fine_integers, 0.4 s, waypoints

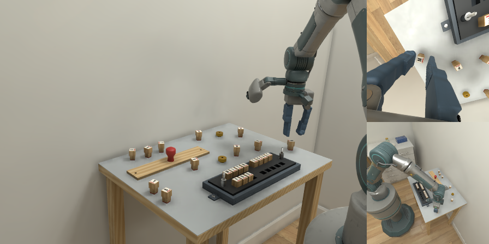R 431 -419 71, 0 1 -100, 73 68 1, 29. Camera -35 643 494, 63 -70 -34, -74 -67 2
43059,-41895,7148,-12516,-28787,-167,2870

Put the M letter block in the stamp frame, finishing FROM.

42924,-42891,2676,-12275,-28920,-57,2870
